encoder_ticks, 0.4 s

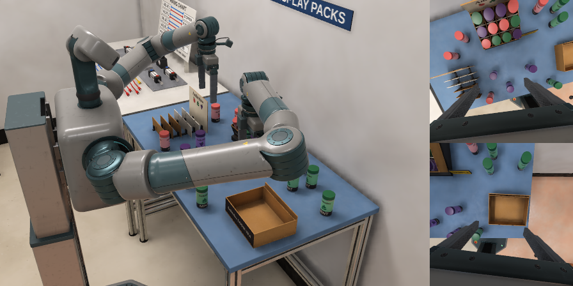R joints 107 31 -90 114 -73 92 -97, 511 -104 250, 0 0 -100, 0 -100 0, 128. L joints 92 55 -63 114 -77 115 -118, 511 326 292, 0 0 -100, 0 -100 0, 128. Torso joints 682. Base. Camera 24 -1156 1025, 28 80 -53, 94 -33 0
3266,2405,1022,3349,1215,3094,946,128,3095,2678,1329,3344,1178,3359,704,128,682,0,0,2048

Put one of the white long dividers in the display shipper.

3266,2426,1020,3357,1213,3096,954,88,3095,2689,1326,3346,1177,3356,725,88,682,0,0,2048
